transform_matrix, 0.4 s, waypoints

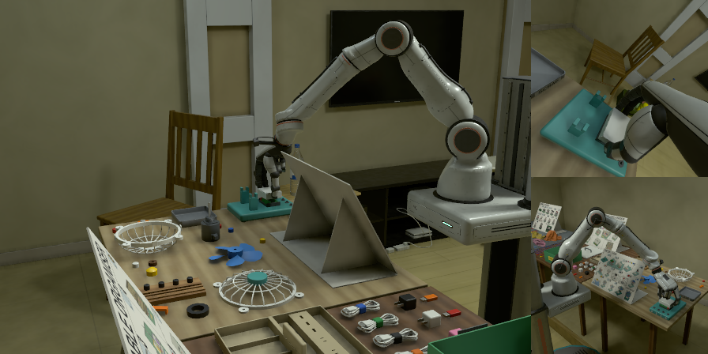R 518 -462 81, -1 -1 -100, 9 -100 1, 76, tips 21 17 177, 34 114 178, 9 114 178, -14 61 79, -31 59 72. Base. Camera 1102 1332 631, -29 -92 -26, -95 31 -1
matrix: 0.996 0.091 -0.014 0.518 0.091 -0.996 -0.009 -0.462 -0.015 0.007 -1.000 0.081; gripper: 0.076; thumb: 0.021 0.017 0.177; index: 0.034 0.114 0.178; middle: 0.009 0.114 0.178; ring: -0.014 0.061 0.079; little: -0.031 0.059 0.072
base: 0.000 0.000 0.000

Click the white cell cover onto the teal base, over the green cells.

matrix: 0.997 0.077 -0.024 0.519 0.077 -0.997 -0.005 -0.461 -0.024 0.003 -1.000 0.064; gripper: 0.060; thumb: 0.022 0.039 0.174; index: 0.033 0.105 0.177; middle: 0.009 0.104 0.176; ring: -0.014 0.062 0.079; little: -0.030 0.059 0.072
